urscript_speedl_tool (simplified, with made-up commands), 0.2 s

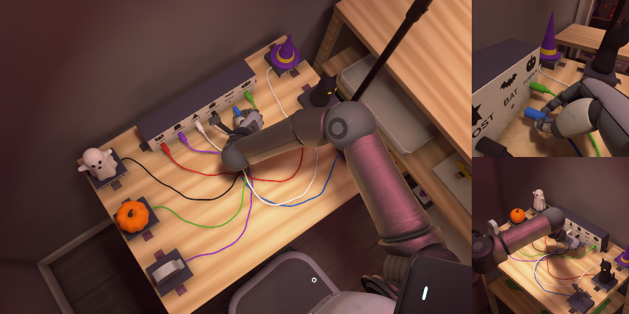R 27 1029 429, -35 76 54, 84 0 55, 3, tips 12 27 106, 13 48 106, 6 37 53, -8 36 47. Base. Camera 1064, 1 96 29, 100 -1 0

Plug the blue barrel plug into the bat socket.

speedl(in_tool([0.029, -0.004, 0.024, -0.02, 0.05, 0.05]), a=5)
rq_move(255)
set_thumb([0.000, 0.000, 0.000])
set_index([0.000, 0.000, 0.000])
set_middle([0.000, 0.000, 0.000])
set_ring([0.000, 0.000, 0.000])
set_base([0.000, 0.000, 0.00])
